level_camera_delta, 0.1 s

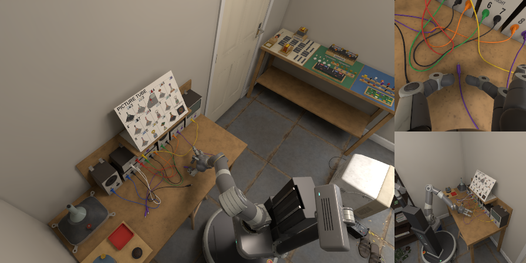R 53 1402 738, -59 76 27, 29 -12 95, 21, tips 0 -23 158, 30 122 159, 0 21 160, -30 125 157. Camera 1460, 6 81 59, 100 -7 0

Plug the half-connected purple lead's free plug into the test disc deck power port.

R488519506500500500500t500500500i500503497m500500500r500500500
